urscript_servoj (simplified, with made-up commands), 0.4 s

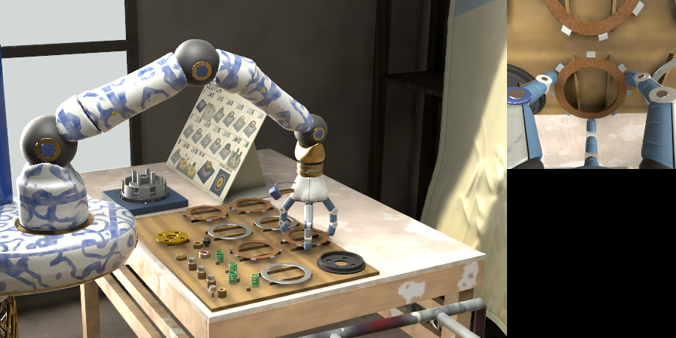R joints 1 57 15 73 -15 52 -58, 631 75 34, 0 1 -100, 27 96 1, 108, tips 0 -63 147, 53 31 147, -53 30 147. Torso joints 531. Base. Camera 144 -1590 708, 20 94 -29, 98 -21 1
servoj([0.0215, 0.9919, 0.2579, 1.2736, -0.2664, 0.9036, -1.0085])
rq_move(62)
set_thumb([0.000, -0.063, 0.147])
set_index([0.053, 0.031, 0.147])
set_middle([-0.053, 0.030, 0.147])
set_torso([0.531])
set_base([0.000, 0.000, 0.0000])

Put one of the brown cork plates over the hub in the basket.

servoj([-0.0527, 0.8480, 0.2666, 1.4604, -0.2549, 0.8623, -0.8980])
rq_move(88)
set_thumb([0.000, -0.059, 0.147])
set_index([0.046, 0.027, 0.147])
set_middle([-0.047, 0.027, 0.147])
